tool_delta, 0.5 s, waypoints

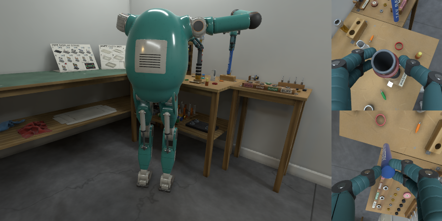R 503 14 1557, 0 100 -1, 35 0 94, 12, tips 0 -16 144, 12 11 146, -12 15 146. L 279 22 1621, 69 73 -4, -26 19 -95, 37, tips 0 28 145, 12 -24 146, -12 -28 147. Base. Camera 1074, 1 32 95, 100 -3 0

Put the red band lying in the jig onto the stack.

R500500499500500500488t500533480i500478489m500471485 L491502508502511499496t500498499i500501500m500503500
